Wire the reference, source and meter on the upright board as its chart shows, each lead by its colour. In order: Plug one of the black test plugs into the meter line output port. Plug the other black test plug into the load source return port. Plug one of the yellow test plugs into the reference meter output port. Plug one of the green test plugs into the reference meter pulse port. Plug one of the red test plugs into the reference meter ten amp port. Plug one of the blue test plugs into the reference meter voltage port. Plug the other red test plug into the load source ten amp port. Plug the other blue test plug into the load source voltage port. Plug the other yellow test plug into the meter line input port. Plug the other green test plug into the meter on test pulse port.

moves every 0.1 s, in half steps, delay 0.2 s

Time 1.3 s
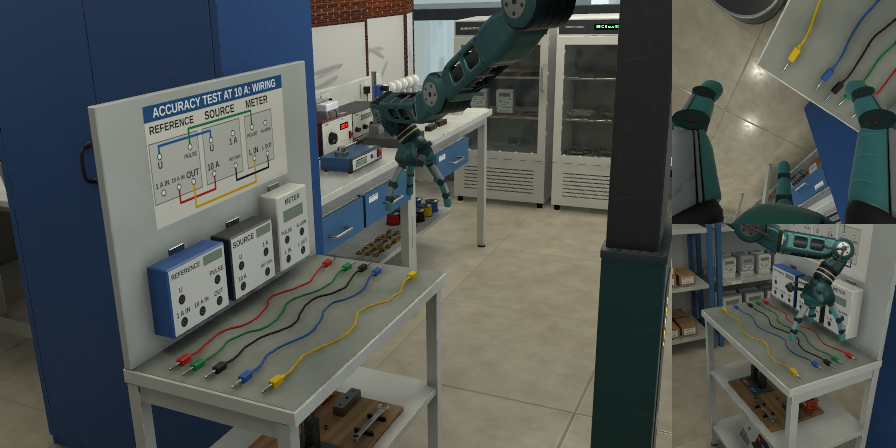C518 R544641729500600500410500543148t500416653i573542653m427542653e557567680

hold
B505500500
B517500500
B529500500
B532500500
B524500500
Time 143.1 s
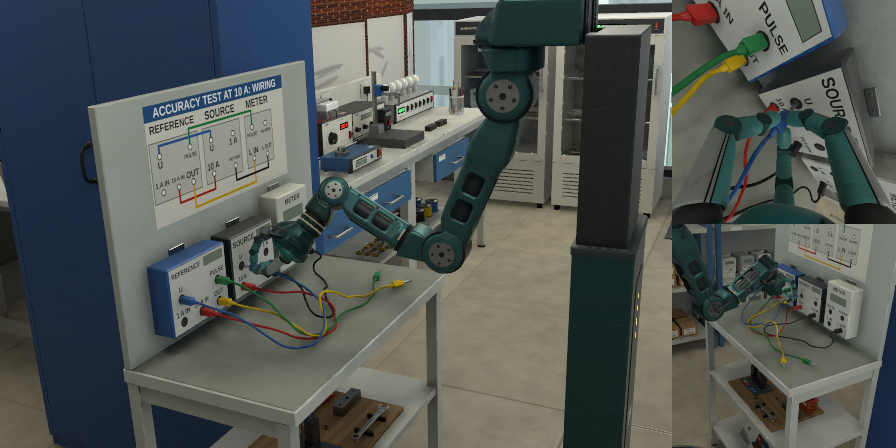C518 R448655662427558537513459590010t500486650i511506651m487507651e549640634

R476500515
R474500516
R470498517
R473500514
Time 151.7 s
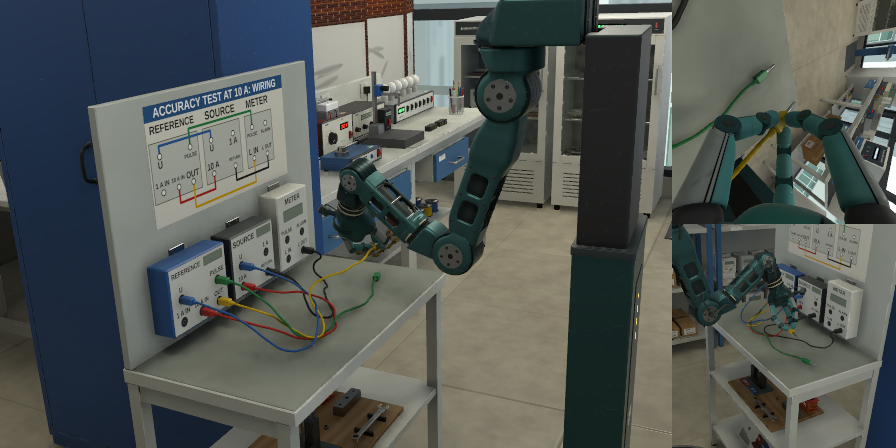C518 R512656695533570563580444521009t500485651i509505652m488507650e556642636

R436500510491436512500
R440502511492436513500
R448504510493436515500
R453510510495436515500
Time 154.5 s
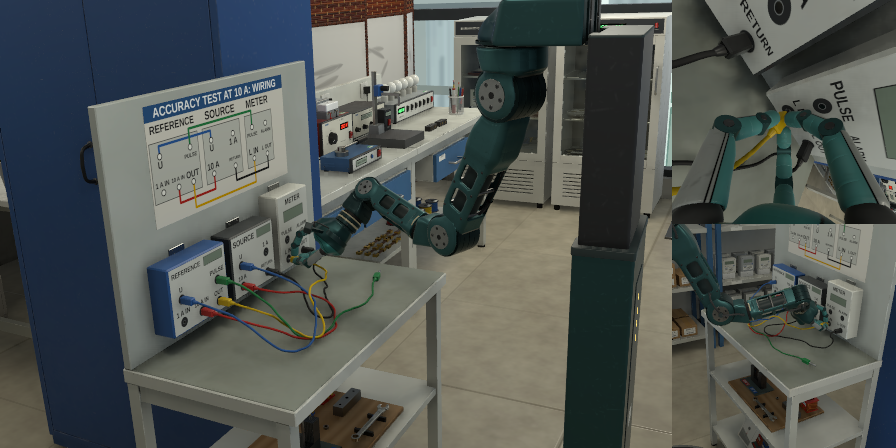C518 R468667707425555538515458590009t500485651i509505652m488507650e554637652

R497498503
R506500498
R507500495
hold
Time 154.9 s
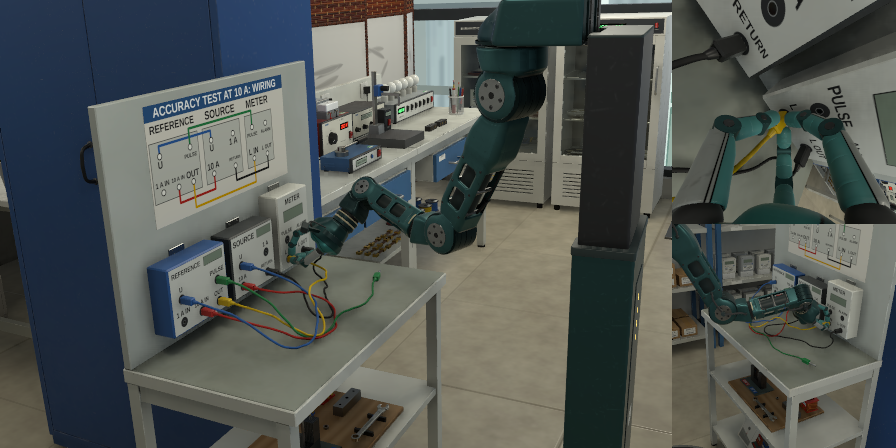C518 R467667708425554538515458590009t500485651i509505652m488507650e555637651

hold
Rt500520489i499499499m524486483
R509500495t500507497i499500500m509495496
R513498493t500499500i501500500m499500500
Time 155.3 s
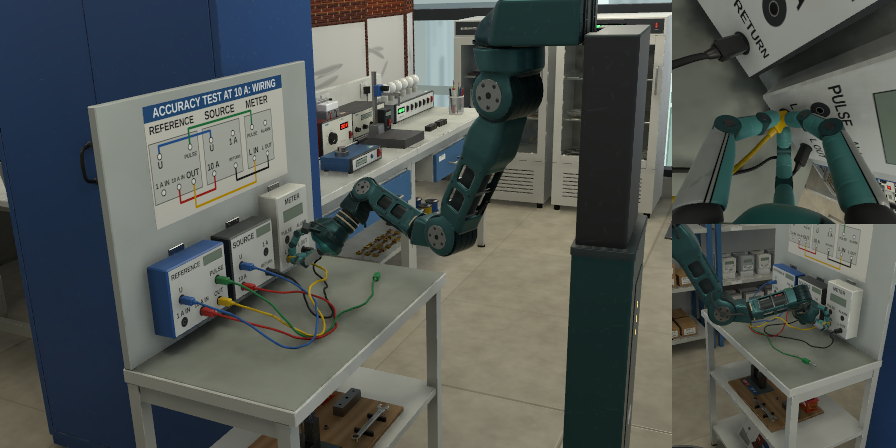C518 R467667708425554538515458589009t500485651i509505652m488507651e555638651

R518496490i502501501
R532486482t500499499i503502500m499501499
R541470479499502498500t500498499i503502500m499501499
R541452479499518490500t500495500i507504500m496502500
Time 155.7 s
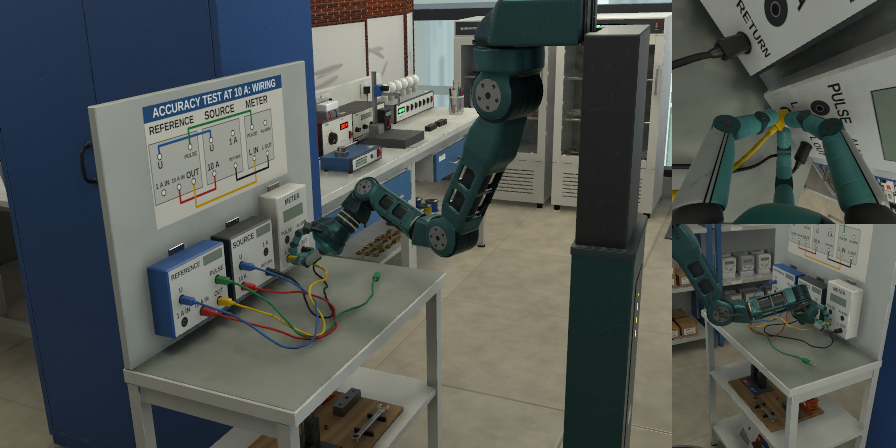C518 R470666706425554538515458590012t500483651i509505652m486508652e557639649

R540440482496534482500t500496501i509505501m495503501
R552434484495548479500t500497502
R569440491495558479500t500498501m497502501
R586462497496560482500m498501501
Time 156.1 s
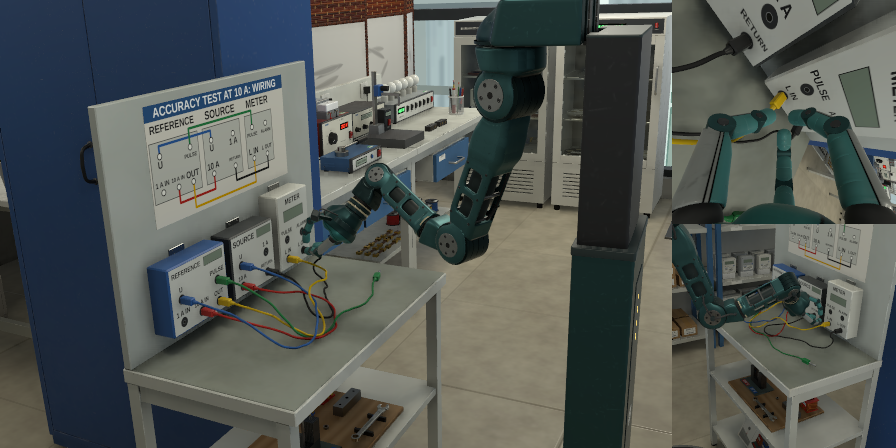C518 R480655702438561549527458587023t500479651i516509652m483510651e559641644

R599486503499562485500t500499500i501501500
R606502507501562491500
R607512509505562496500
R595532511507562502500
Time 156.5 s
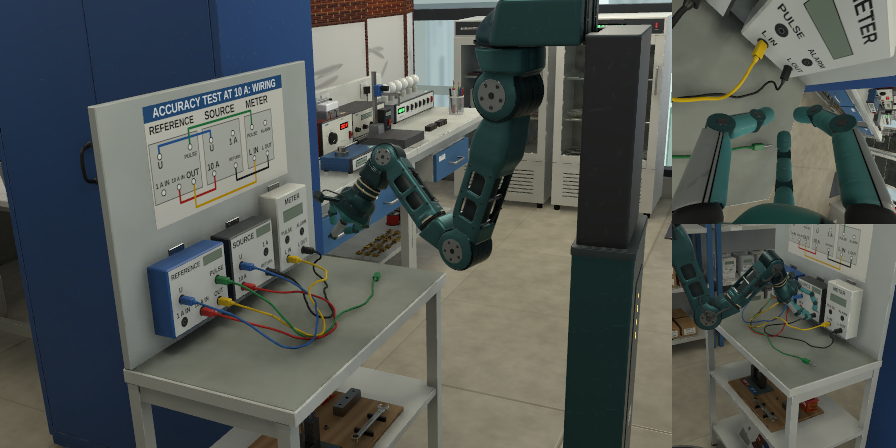C518 R501649702473568568558455568028t500478652i519511652m481511652e564643637

R576556511508560506500
R546580511512556509500
R520594508513548512500
R506584504511534513500
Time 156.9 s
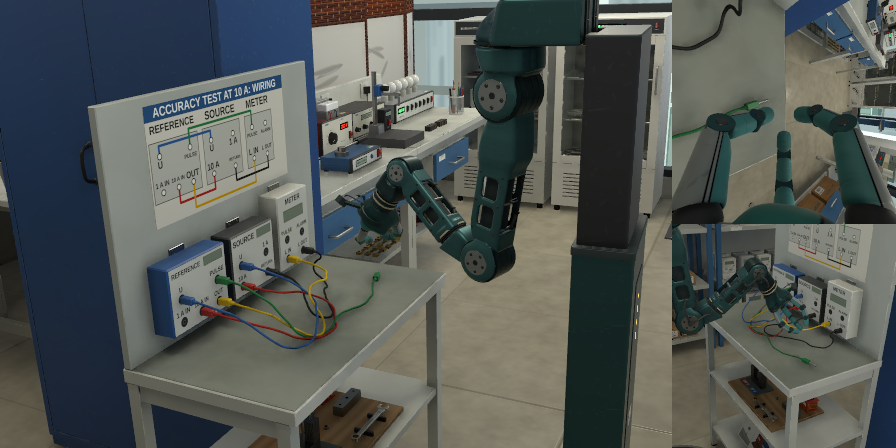C518 R521658705505565576582454533028t500477652i520511652m481511652e574645626

R501560504508522510500
R499532503504510505500
hold
R499502498501500502500
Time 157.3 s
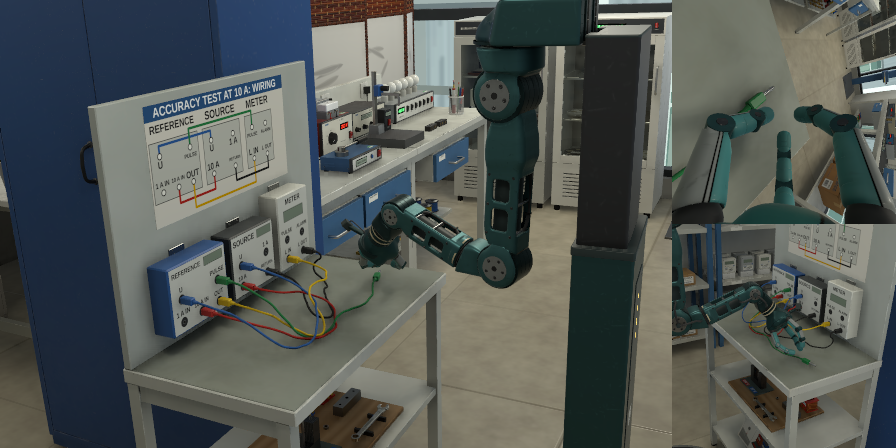C518 R523673706519560577591460509028t500477652i520511652m481511652e578646623

hold
hold
R479510514500502500500
R463522526499504498500
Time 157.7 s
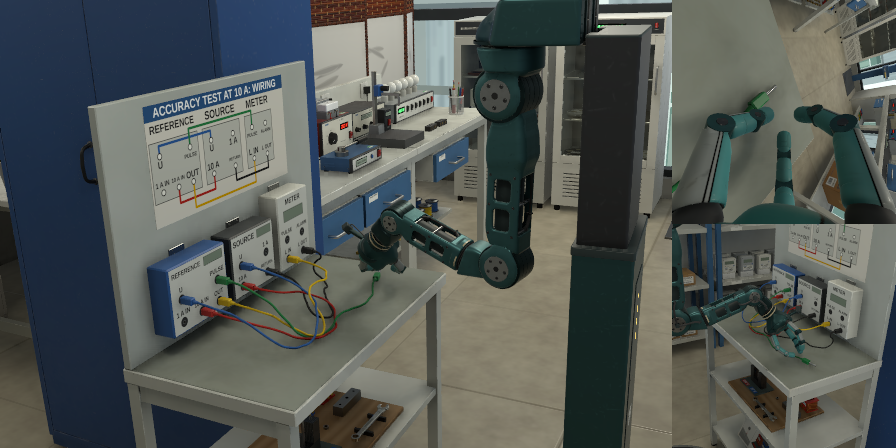C518 R523674706519560578591460509028t500477652i520511652m481511652e579646622

R468526522
R483526512
R495526504501500502500
R500522500
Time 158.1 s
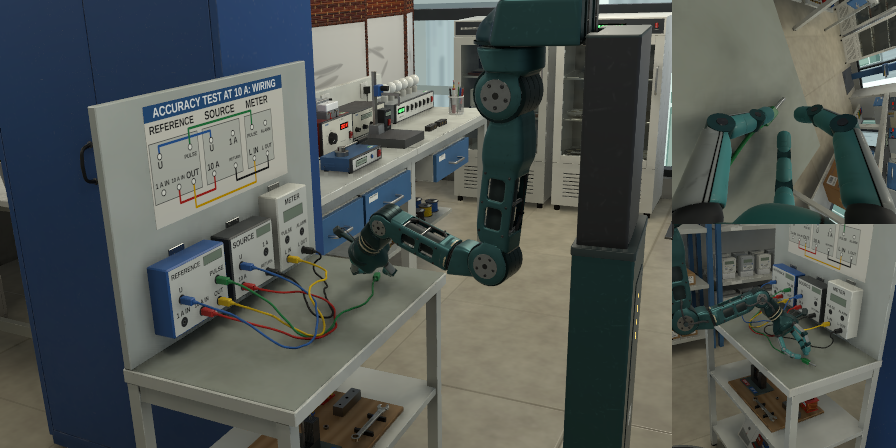C518 R517678710521560577591459507028t500477652i520511652m481511652e573645627

R501514497
hold
hold
R500502500t500502500i498499500m502499500
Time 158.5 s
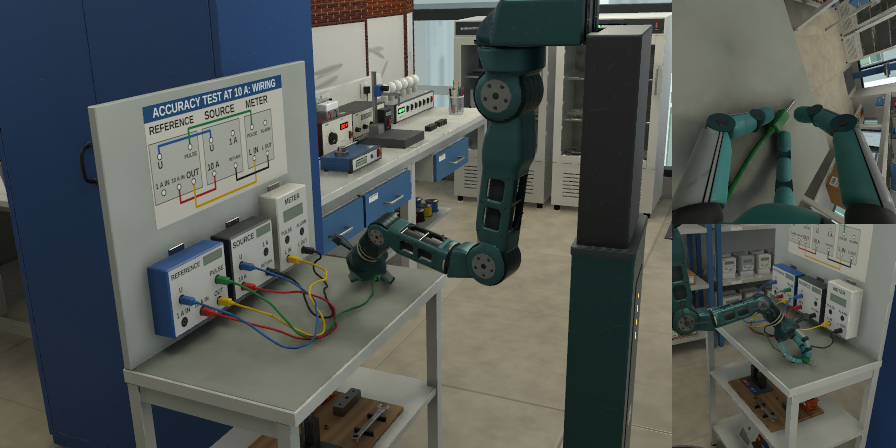C518 R516682710520560577592460507028t500478652i520511652m481511652e573645627

R500504500t500507500i493496500m507496500
R501506502t500504501i497498500m503498500
R501506502t500509496i487492493m513493493
Rt500518490i476486484m524486484
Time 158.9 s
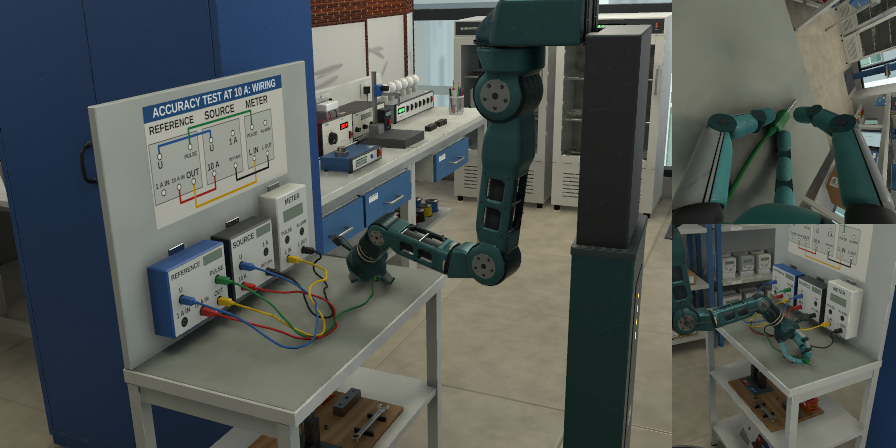C518 R516683710520560577592460507018t500483652i516509653m485509652e573645627

Rt500527483i467481473m533481473
Rt500520489i482489487m526485482
Ri484491489
Rt500522487i483490487m528484480
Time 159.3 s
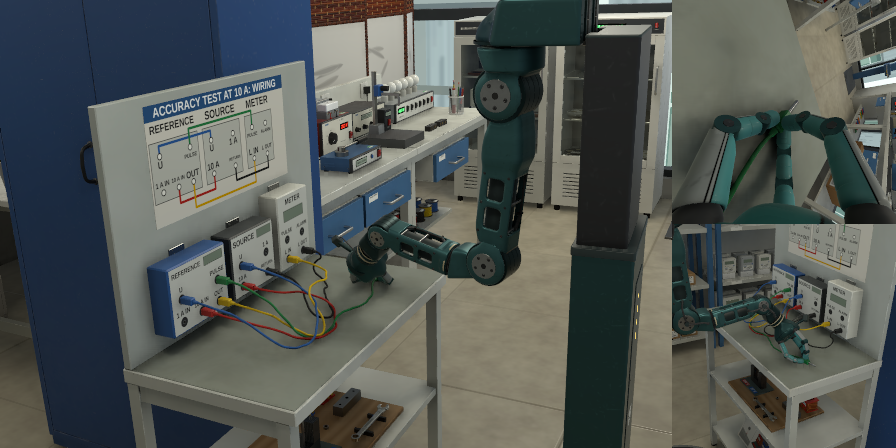C518 R516683710520560578592460507006t500486651i504503646m487507650e573645627

Rt500523485i507504506m529483477
Ri509505506
Ri510506507
Rt500523486i510506506
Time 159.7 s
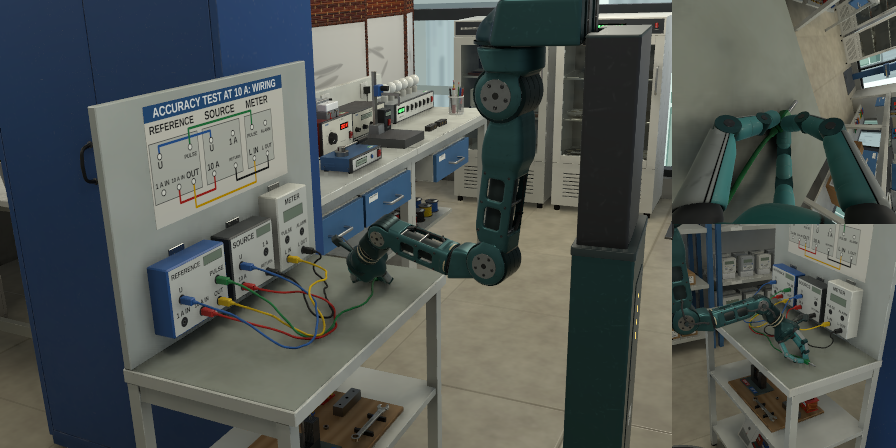C518 R516683710520560577591460507008t500486650i507504649m488507651e573645627

Ri501500500
Ri496498498
hold
hold
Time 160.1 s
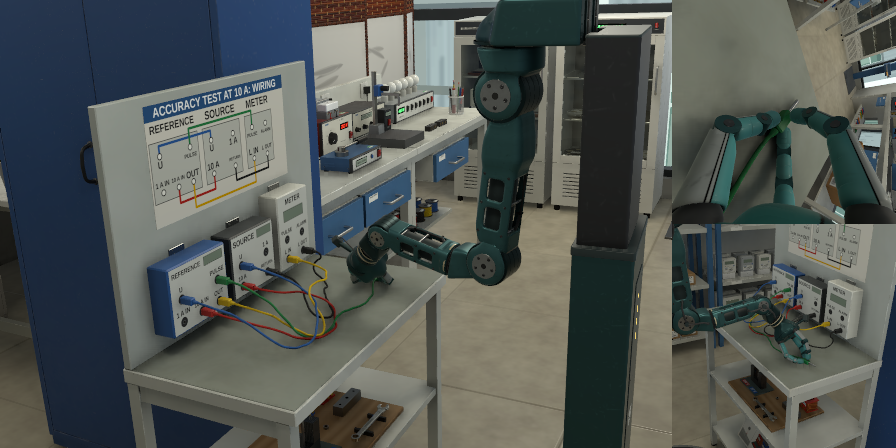C518 R516683710520560577591460507012t500486650i513507652m488507651e573645627

hold
hold
R500478500
R499458498
R495450498499498498500
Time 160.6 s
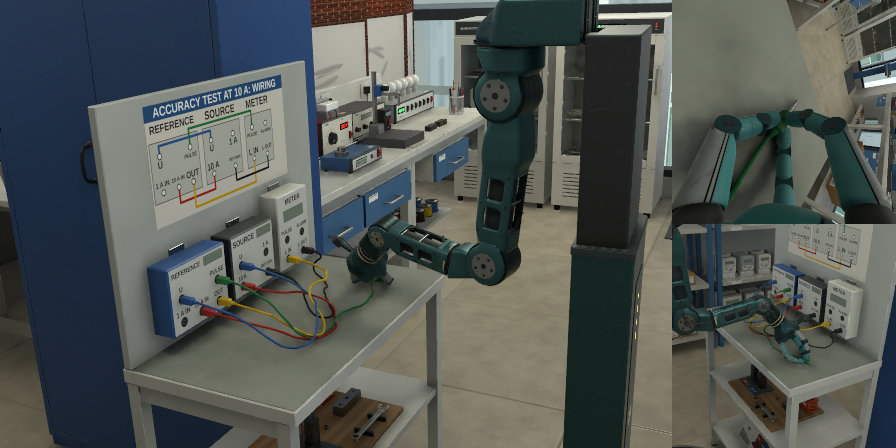C518 R516681710520560577592460507010t500486650i510506651m487507651e573645627

R488450496497494497500
R473454490491480493500
R461458486487466488500
R451458481485454486500
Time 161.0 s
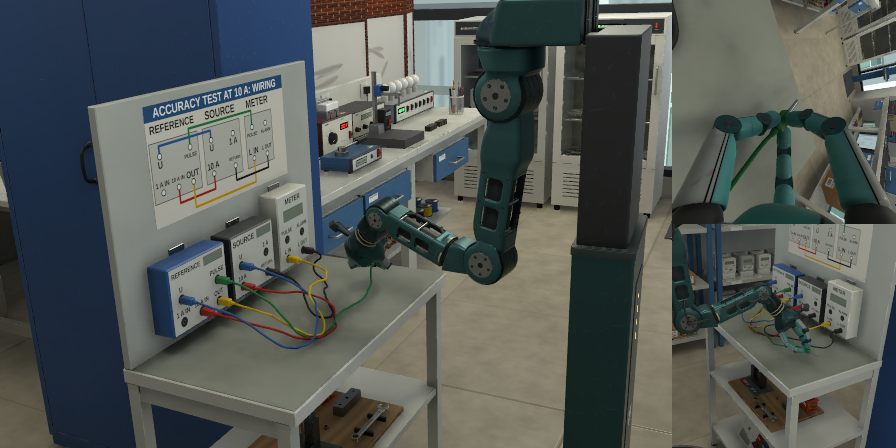C518 R513671709516562577590458515010t500486650i510506651m487507651e570645629

R444456480485446488500
R444458480487442494500
R446460479489440500500
R451464481493440505500
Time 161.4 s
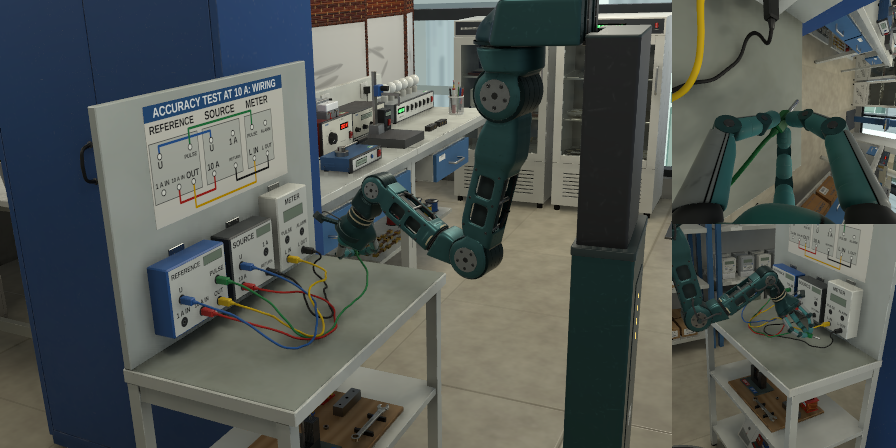C518 R501662704492569572572455552010t500486650i510506651m488507651e564644635

R455470486496440508500
R454476491500440511500
R454484495500444513500
R454496501503450514500
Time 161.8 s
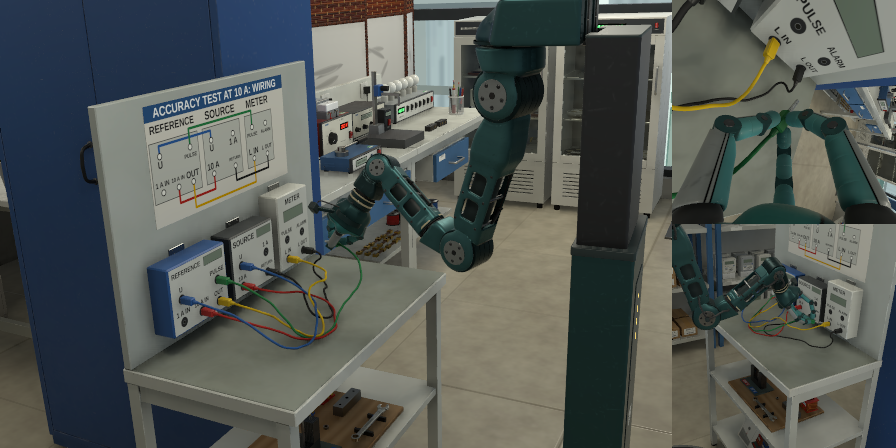C518 R489655701458569558543459580010t500486650i510506651m487507651e561642641

R458504506503456516500
R469508509502466512500
R479506507503478508500
R489504504501488504500
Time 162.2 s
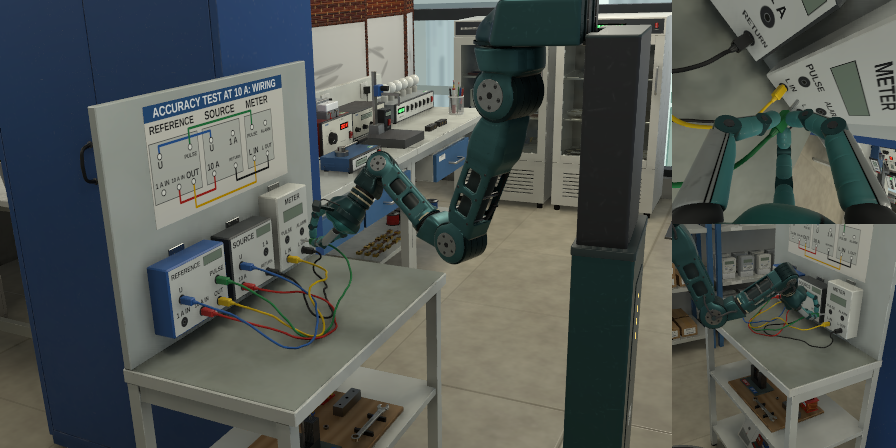C518 R480655701434563541519461590010t500486650i510506651m487507651e559640647

hold
hold
hold
R489500506500500500500
R475500513500498500500
